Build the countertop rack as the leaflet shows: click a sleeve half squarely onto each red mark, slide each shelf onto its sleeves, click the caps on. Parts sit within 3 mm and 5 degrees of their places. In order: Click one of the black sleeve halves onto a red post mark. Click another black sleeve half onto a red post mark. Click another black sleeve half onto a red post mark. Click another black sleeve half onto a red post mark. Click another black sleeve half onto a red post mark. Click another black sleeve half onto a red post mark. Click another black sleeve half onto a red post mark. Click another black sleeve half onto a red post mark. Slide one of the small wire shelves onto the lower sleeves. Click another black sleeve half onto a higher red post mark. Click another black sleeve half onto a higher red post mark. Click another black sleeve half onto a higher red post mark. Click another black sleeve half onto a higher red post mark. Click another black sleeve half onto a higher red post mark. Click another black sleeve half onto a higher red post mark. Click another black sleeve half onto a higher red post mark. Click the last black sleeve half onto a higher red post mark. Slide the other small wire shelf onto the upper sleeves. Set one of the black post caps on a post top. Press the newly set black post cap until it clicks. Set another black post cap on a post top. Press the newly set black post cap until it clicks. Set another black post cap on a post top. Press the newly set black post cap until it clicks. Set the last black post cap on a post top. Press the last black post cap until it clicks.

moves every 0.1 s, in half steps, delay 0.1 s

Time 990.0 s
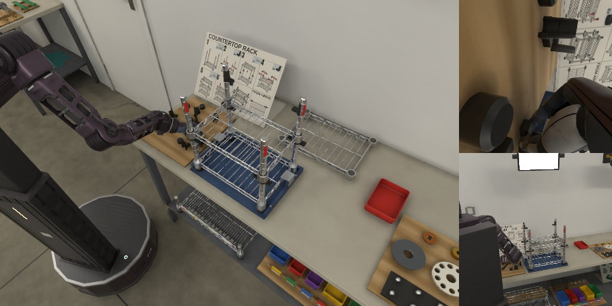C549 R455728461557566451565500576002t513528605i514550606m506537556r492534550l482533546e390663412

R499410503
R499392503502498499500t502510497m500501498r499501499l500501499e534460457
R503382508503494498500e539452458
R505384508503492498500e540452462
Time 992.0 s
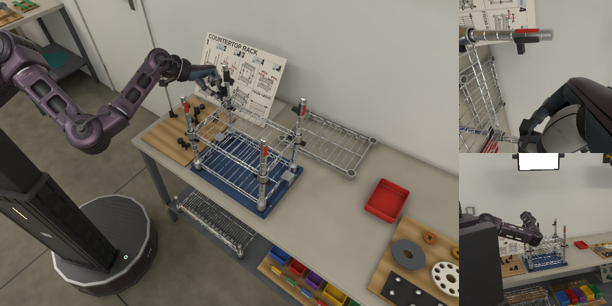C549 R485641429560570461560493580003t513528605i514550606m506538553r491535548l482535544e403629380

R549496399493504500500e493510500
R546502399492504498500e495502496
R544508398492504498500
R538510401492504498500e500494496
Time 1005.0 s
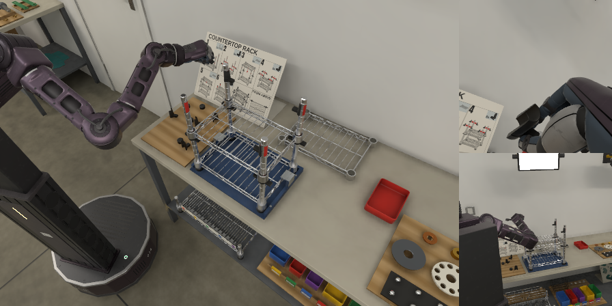C549 R476635468546581537576443531003t513528604i514550606m505537554r491535547l482535543e406636389

R541494416477480505500e495458463
R531512416474480512500e494480480
R514526419472480516500e493496490
R495532427473480520500e494504494
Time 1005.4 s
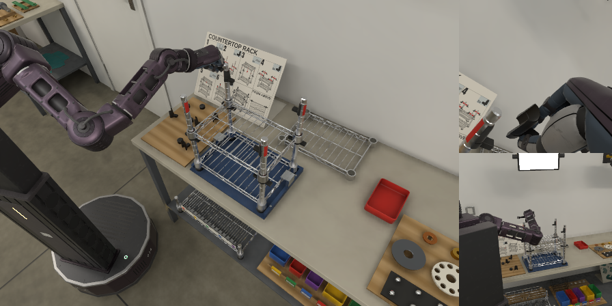C549 R485633450539587530572451549003t514528605i514550606m505537554r491535547l482535543e405627381

R480534432475480524500e493512500
R465534435476480525500e491512497
R456534436477482527500e488502489
R447534437476484530500e485482474
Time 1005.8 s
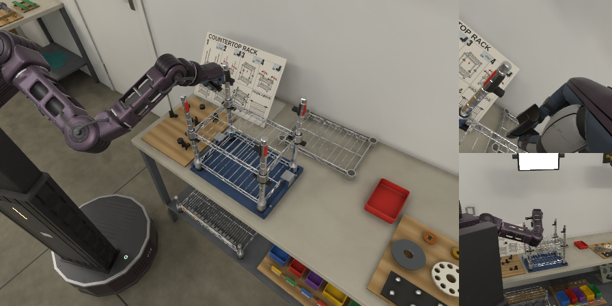C549 R481640435522596519570472566003t514528605i514550606m505537554r491535547l482535543e403629380

R445532440479484530500e484472468
R449526450483486525500
R459520462487490520500
R475512480492494513500
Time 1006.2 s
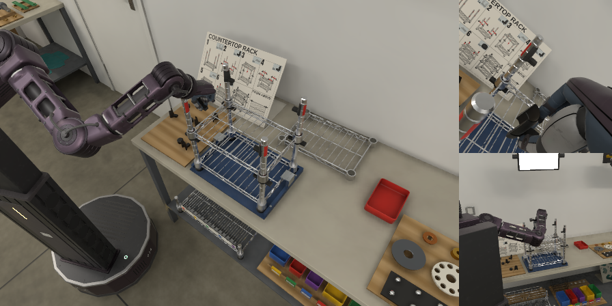C549 R471647422502600506565494576003t514528605i514550606m505537554r491535547l482535543e399626374

hold
hold
hold
R498498504
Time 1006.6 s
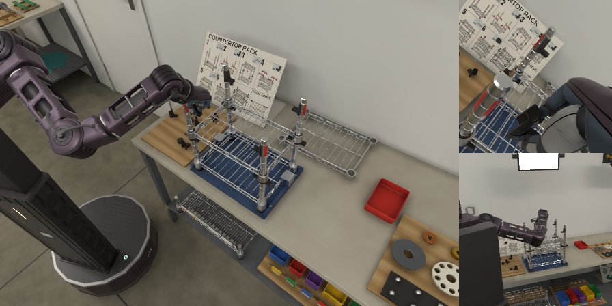C549 R468649419496600503563501578003t514528605i514550606m505537554r491535547l482535543e399625373

R492504510
R483514518
R476520525
R474516526
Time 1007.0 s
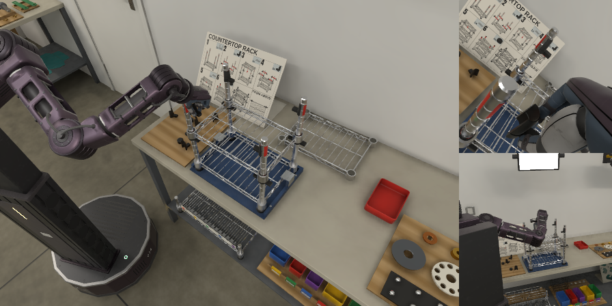C549 R466650421496600502563501577003t514528605i514550606m505537554r491535547l482535543e398626373

R475508524502500499500
R479502519
R484500515
R487500513
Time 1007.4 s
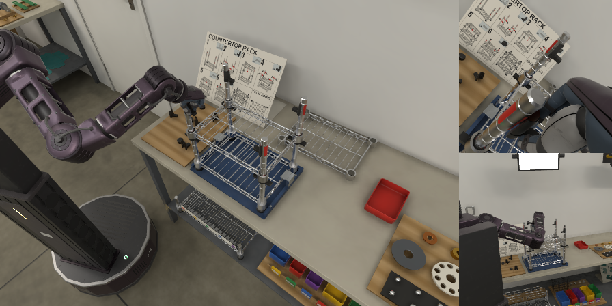C549 R462652425496600503563500577003t514528605i514550606m505537554r491535547l482535543e396628372

R487500513
R487498513
R485498514t504509497i500492497
R484498515
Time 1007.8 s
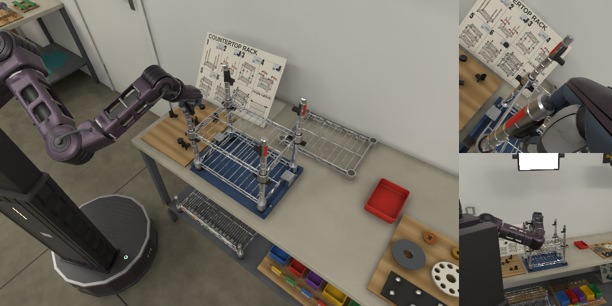C549 R460652426496600503563500577003t512528605i514550606m505537554r491535547l482535543e395629372

R482496516
R479496519
R479494519
Rt503508498i502490497
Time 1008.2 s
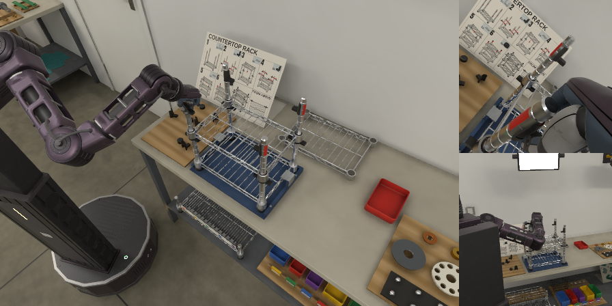C549 R459652427497600503564500577003t510529604i513551606m505537554r491535547l482535543e394629371

R481494519
hold
hold
R493496504
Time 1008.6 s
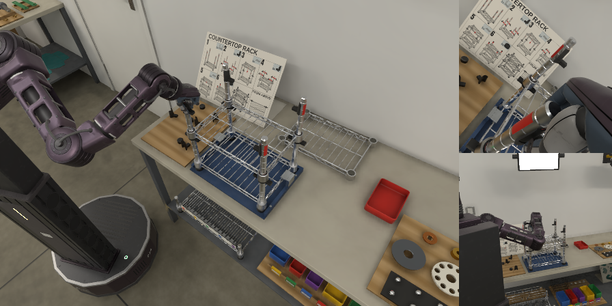C549 R458652428497600503564500577005t505527604i513554606m505537554r491535547l482535543e394629371

R500498500t508508498i502489497
R505498497t507507498m500500501r500500501l500500501
R510500493i502490497
R514500489t504507499i501491498r500500502
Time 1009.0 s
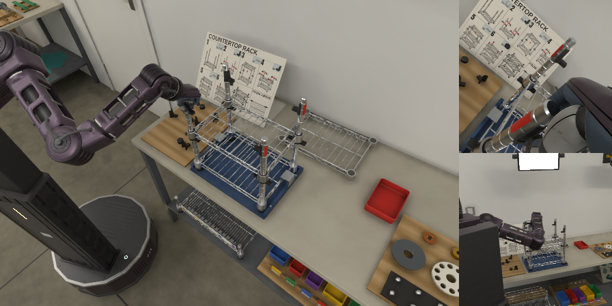C549 R459652427496600503563500577005t508527604i513553606m505537554r491535548l482535544e395629372

R516500487t502506499m500500501l501499501
R512500492t501505499i501495499m500500502l501499501
Rt499505498r500500501
R505500497l500500501
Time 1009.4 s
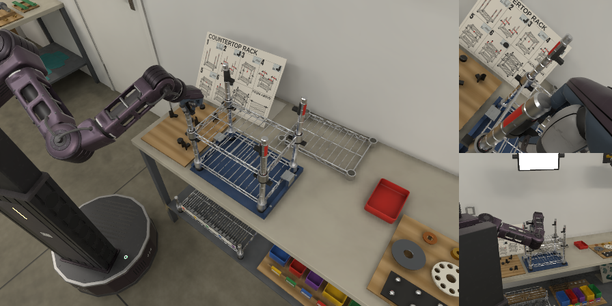C549 R461652425496600503563500578004t514527605i514550606m505537556r491535550l482534545e396628372

Rt496506498i500495498
hold
R510496493t498503499i500497499
R524488482t501500500i501500500
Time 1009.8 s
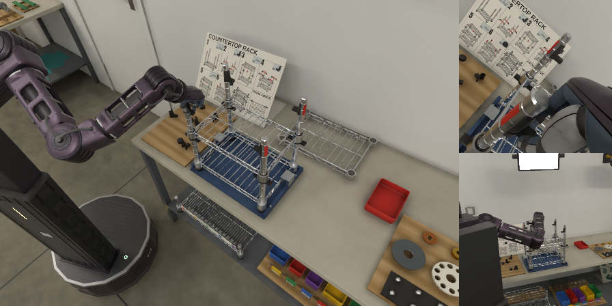C549 R462652425496600503563500578004t514527604i513550605m505537556r491535550l482534546e396628372

R536476479500500496500t501498500i501502500
R538466489500500493500t501496500i500505500
R533452510500500486500t499494500i499508500m500500502r500500501l500500501
R527436528500500481500r500500502
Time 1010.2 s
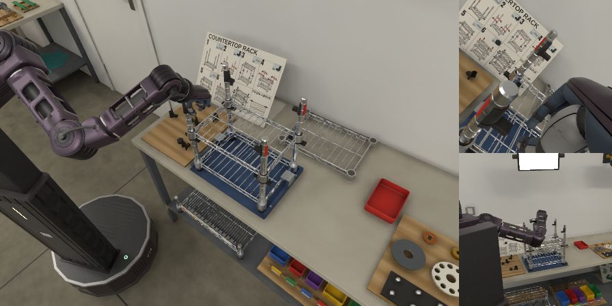C549 R468648421498600504563498578007t515525604i514552605m505537556r491535550l482534546e399626374

R522432538500502478500l500500501
R513442539501504483500t499499500i499501500m500500502r500500502l500500501e520476509
R507460529500504488500t499500500l500500501e512482504
R500480514m500500502r500500502l500500501
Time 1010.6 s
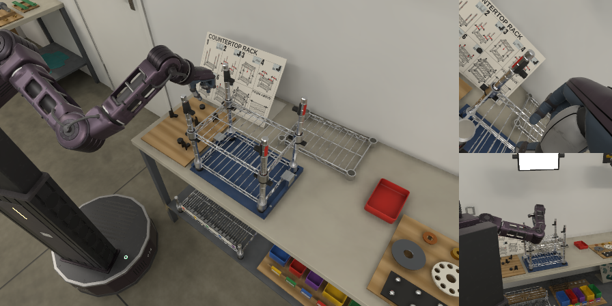C549 R474636427511599504563490577014t514521604i513558605m505537559r491535552l481534547e403622376

Rm500500502l500500501
hold
Rr500499501l501500501
Rm500500501
hold
R498500504r500499501
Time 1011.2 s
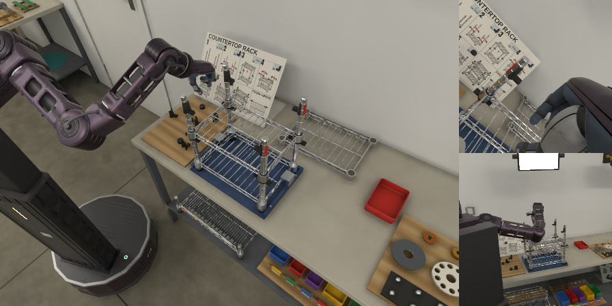C549 R474634429513599504564489576014t513521604i513558605m506537562r491534555l482534549e404621376

R497500507l500499501
hold
hold
hold
B503501500
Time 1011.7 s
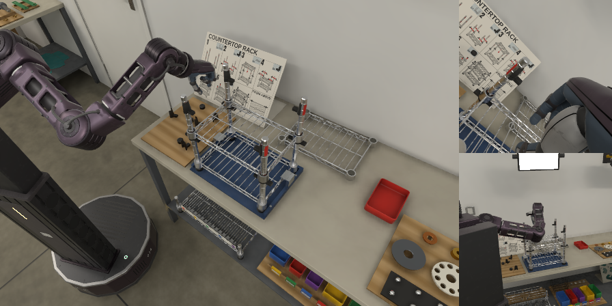C549 R474634429513599504564489576014t513521604i513558605m506537562r491533556l482533550e404621376

B511503500
B522507500
B534511500
B545514501
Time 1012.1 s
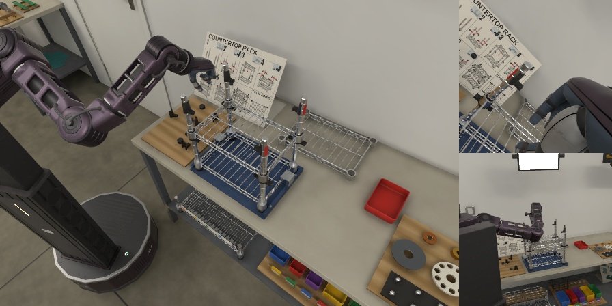C549 R474634435513599504564489576014t513521604i513558605m506537562r491533556l482533550e404621381

B553516501
B558518500
R499500498 B562519500
B564520500
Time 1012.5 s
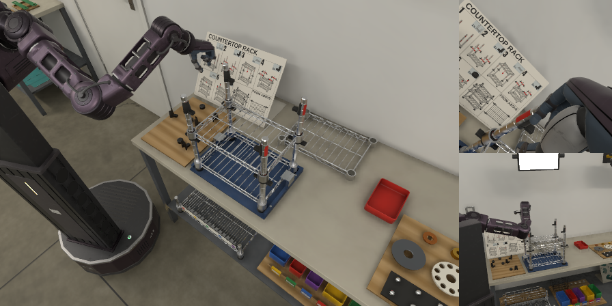C549 R472634460513599504564489576014t513521604i513558605m506537562r491533556l482533550e403621403

B562519501
B557518501
B552516501
B544514500
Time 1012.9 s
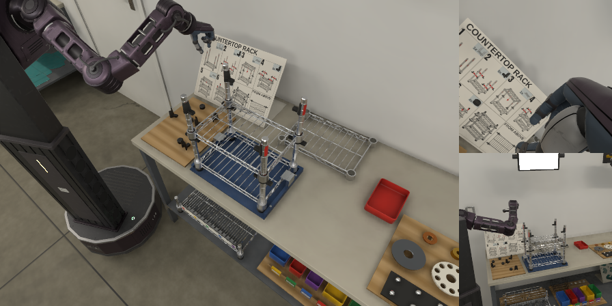C549 R471634490513599503563489577014t513521604i513558605m506537562r491533556l482533550e401621436

B534511500
B522507500
B511503500
hold
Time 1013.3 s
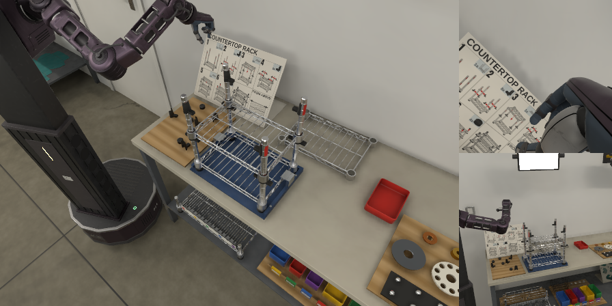C549 R470634502513599503563489577014t513521604i513558605m506537562r491533556l482533550e401621447

hold
hold
hold
hold
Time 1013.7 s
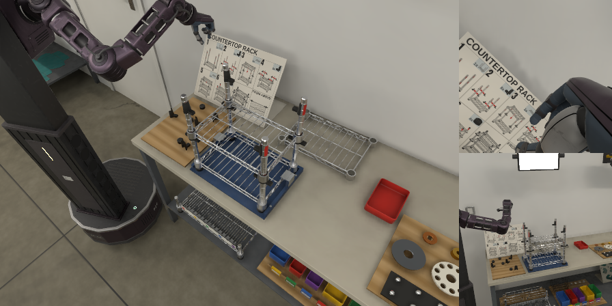C549 R470634500513599504563489576014t513521604i513558605m506537562r491533556l482533550e401621447

hold
hold
hold
R498526501493506504500
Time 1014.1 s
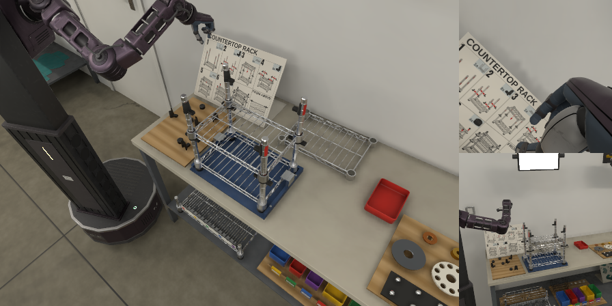C549 R470634501513599504563489576014t513521604i513558605m506537562r491533556l482533550e401621447

R500558500488512508500
R502586499482520512500
R500600496479522511500
R497608495475524509500e502516511
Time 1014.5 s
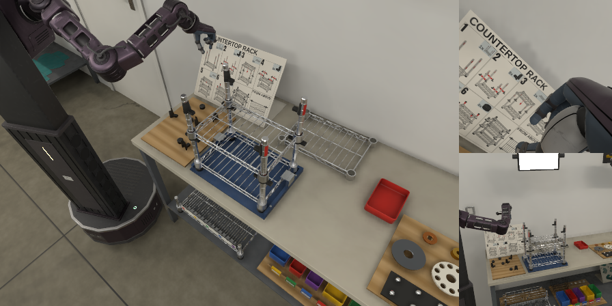C549 R471649500506599492572502569014t513521604i513558605m506537562r491533556l482533550e401622448

R495610492473524506500e502528518
R493608493469522501500
R492610491467520497500
R490606492468518492500
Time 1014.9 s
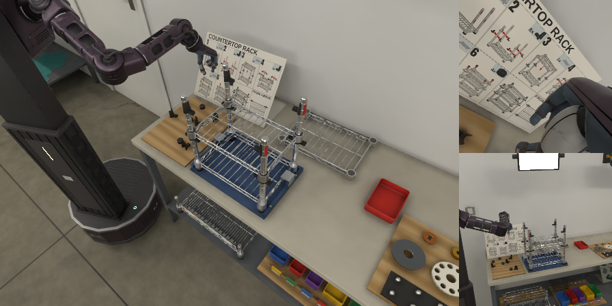C549 R469672497501596471582516555014t513521604i513558605m506537562r491533556l482533550e401627451

R490604492468516487500
R491602494469514482500
R494596494470510479500
R494590499472504475500
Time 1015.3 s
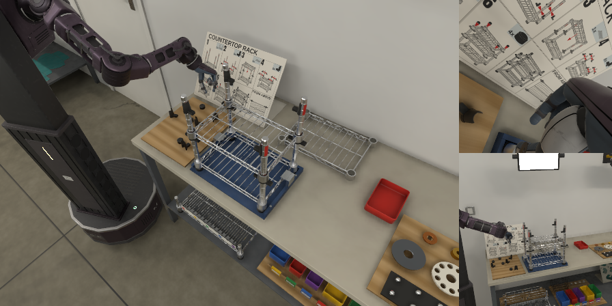C549 R468690494506588453588517544014t513521604i513558605m506537562r491533556l482533550e402631454

R494586506474498471500
R494580516479490468500
R493574522483486470500
R492558524489484476500
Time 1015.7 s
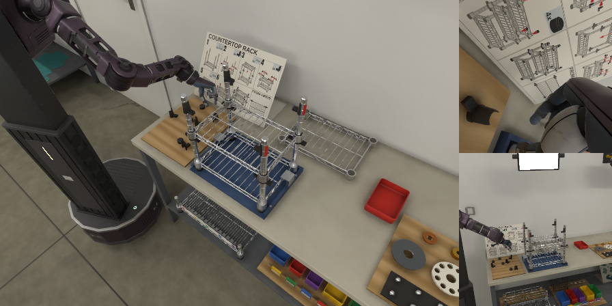C549 R468706495523577440590507544014t513521604i513558605m506537562r491533556l482533550e400641462

R494542523491484482500
R495522515496490491500
hold
hold
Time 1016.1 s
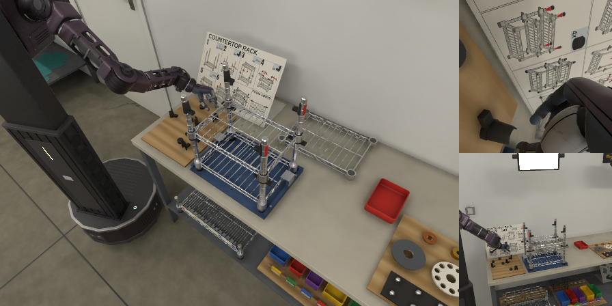C549 R468714499536571439586500551014t513521604i513558605m506537562r491533556l482533550e396649467

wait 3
R500498500
hold
hold
R498498501
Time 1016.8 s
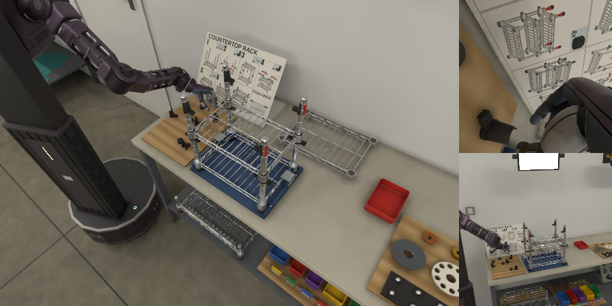C549 R468714499536571439586500551014t513521604i513558605m506537562r491533556l482533550e396649466

Re506494498
hold
R498512501
R498538501499500498500
R497556502
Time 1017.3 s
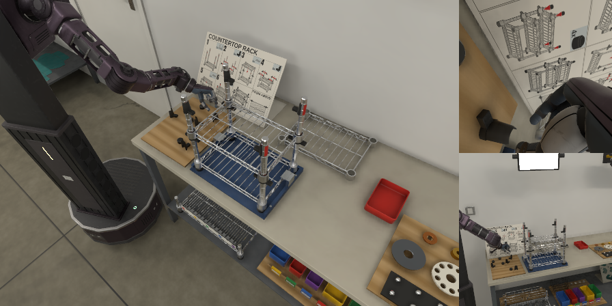C549 R468714499536571439586500551014t513521604i513558605m506537562r491533556l482533550e397648467

R497558502
R498548501
R498532501500498500500
R498518501
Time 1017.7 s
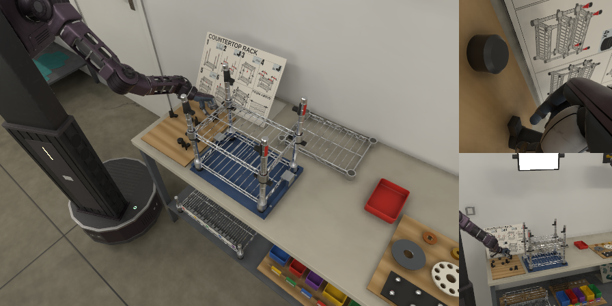C549 R468725499536570439586500551014t513521604i513558605m506537562r491533556l482533550e394654473

hold
hold
hold
R498498501t500505500i500495500
hold
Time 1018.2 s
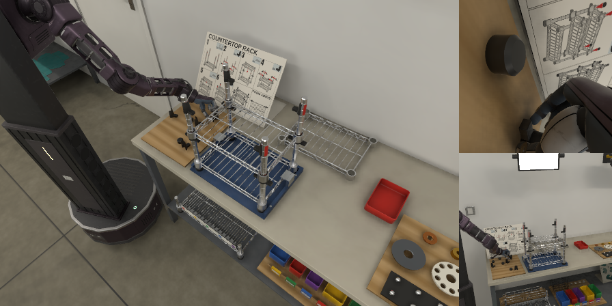C549 R468728499537570439586500552014t513521604i513558605m506537562r491533556l482533550e394655475

Rt500505500i501495500
Rt500504500i501495500
Rt500504500i501495500
Rt499504500i500495500
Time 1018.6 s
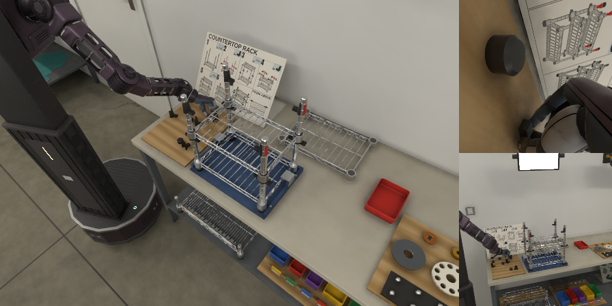C549 R468728499537570439586500552005t513526605i513552606m506537562r491533556l482533550e394655475

Rt500503499i500497499
Rt501507497i501492497m500500498r500500498l501500499
Rt501508497m500500497l501500498
Rt501510497i501491497r500500497
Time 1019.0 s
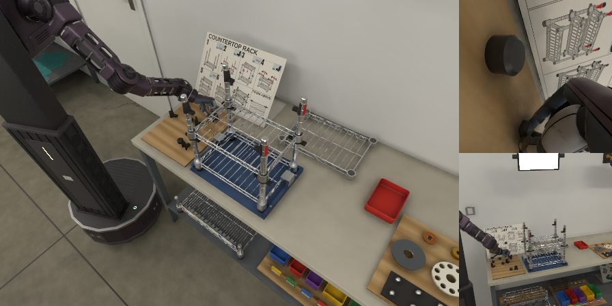C549 R468728499537570439586500552004t513527605i513550606m506537561r491533555l482533549e394655475

Rm500500497l501500498
Rt501509498r500500498l500500498
Rm500500497r500500498
R498494501r500500498l500500498
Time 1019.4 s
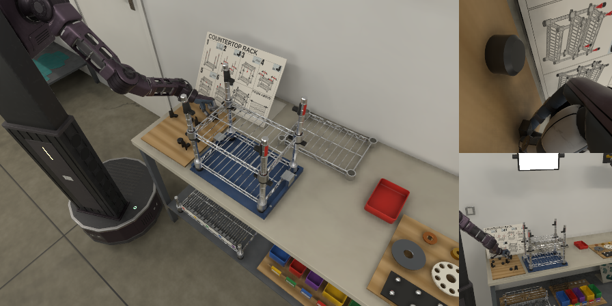C549 R468728499537570439586500552003t513528604i513550605m506537558r492533552l482533547e394655475

R498470501
R500440500m500500498r500500498l500501498
R502412499498500501500
R505396497498498504500
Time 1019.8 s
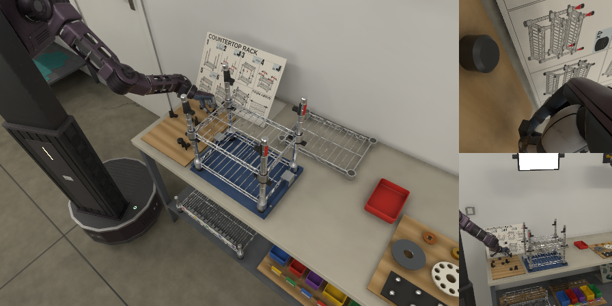C549 R468720499537570439586500552003t513528605i513550605m506537555r492533550l482534544e395653471

R509388496496494505500m500500499r500501499l500501499e538426449
R516386495495492508500
R519386492494490509500
R518388491494488509500
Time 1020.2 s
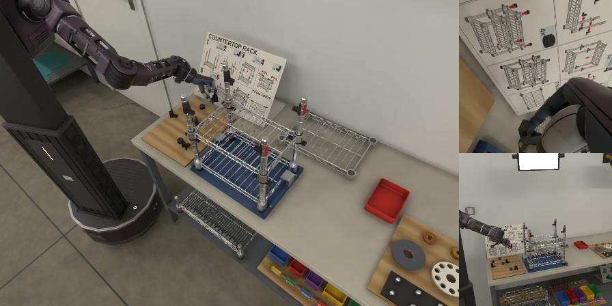C549 R471698498537571439583505555003t513528605i513550605m506537554r492534549l482535543e401639460

R517390489497488507500r500501499e502454466
R517388486499488506500e482488469
R517388482499488503500e474508474
R516388477500488500500e474510479
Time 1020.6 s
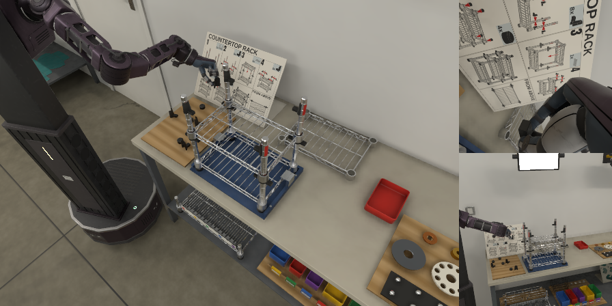C549 R475676495538572442578509562003t513528605i513550605m506537554r492535548l482535543e402629453

R515390469502486496500e476504477
R512394459506486494500e472504475
R505404445506484491500e464510471
R499416436505482490500e458520475
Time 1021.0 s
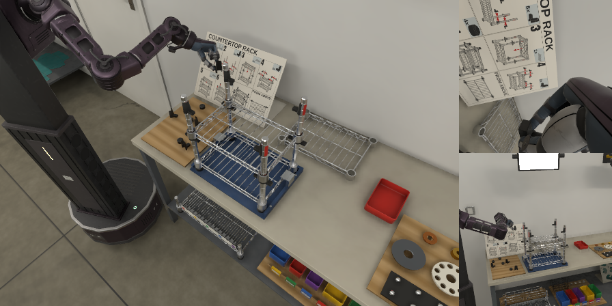C549 R478654488545572448571506570003t513528605i513550605m506537554r492535548l482535543e397630448

R495436437503484491500e461522480
R494454447502488492500e468524492
R497474469500492496500e483518499
Re494508502
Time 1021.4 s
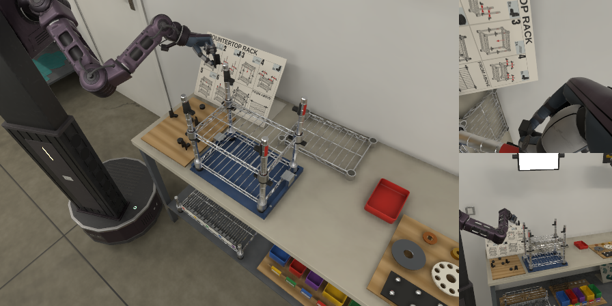C549 R477642477555571455563500577003t513528605i513550605m506537554r492535548l482535543e389634444

hold
hold
hold
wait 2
R498502504
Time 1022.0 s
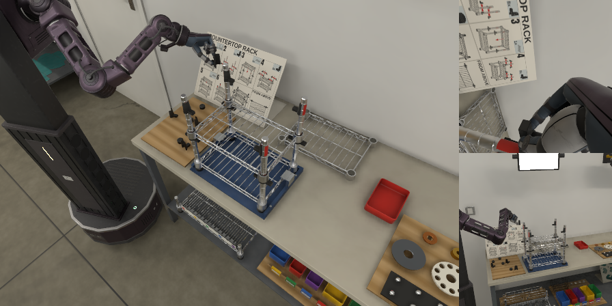C549 R478642476555570455563500578003t513528605i513550605m506537554r492535548l482535543e388635444

hold
hold
hold
R504526500499500498500
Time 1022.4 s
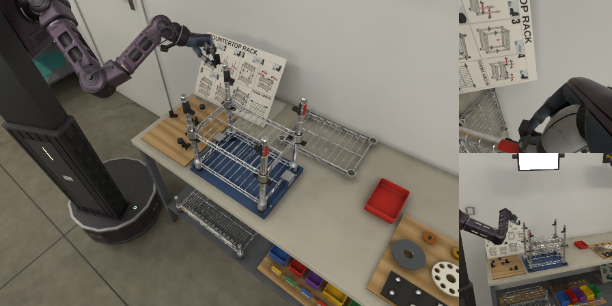C549 R477642476555570455563500578003t513528605i513550605m506537554r492535548l482535543e388635444

R510550493498502497500
R519556485498502497500
R522542483
R521522484499500498500
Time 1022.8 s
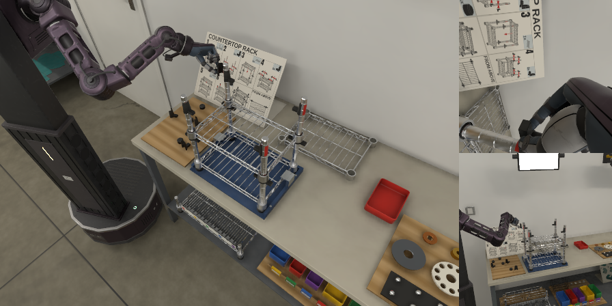C549 R481651474556569454563500577003t513528605i513550605m506537554r492535548l482535543e386638445

R516508487497500499500
R512500490497500502500
R511498491495498503500
R510498493495498503500
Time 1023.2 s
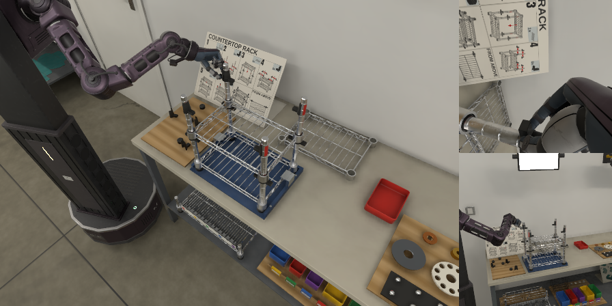C549 R484653471555569453563502578003t513528605i513550605m506537554r492535548l482535543e388637445

R509498492495500503500
R510500489495500503500
R511500488t498509497r500501499
R513500487
